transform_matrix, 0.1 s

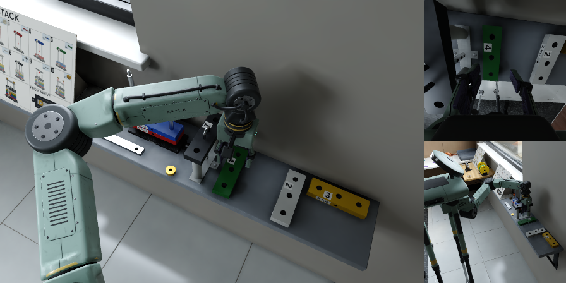R 691 -120 111, -1 -4 -100, -5 -100 4, 60. Base. Camera 262 -176 806, 54 15 -83, 30 -95 2
matrix: 0.999 -0.049 -0.005 0.691 -0.050 -0.998 -0.039 -0.120 -0.003 0.039 -0.999 0.111; gripper: 0.060
base: 0.000 0.000 0.000

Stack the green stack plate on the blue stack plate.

matrix: 0.995 -0.096 0.002 0.696 -0.096 -0.995 -0.040 -0.112 0.006 0.039 -0.999 0.086
